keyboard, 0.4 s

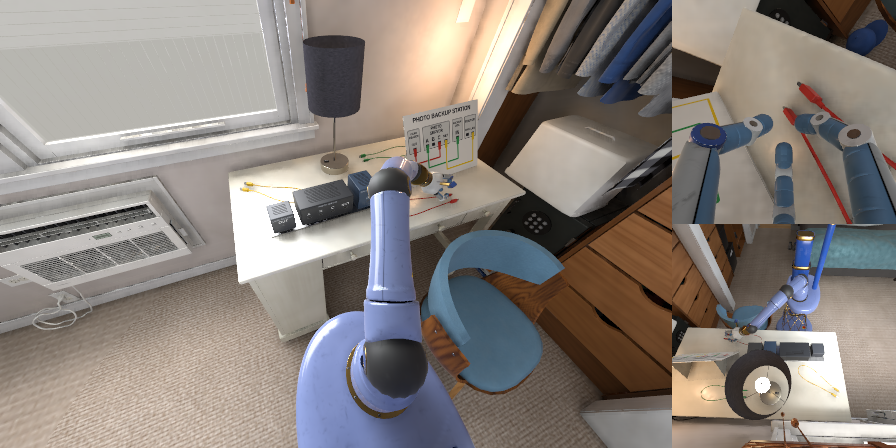R 454 606 724, 78 57 27, -53 82 -20, 25, tips 0 -21 146, 18 10 146, -18 10 146. Base. Camera 655, 0 75 66, 100 0 0

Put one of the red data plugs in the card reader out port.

> d20 f25 w12
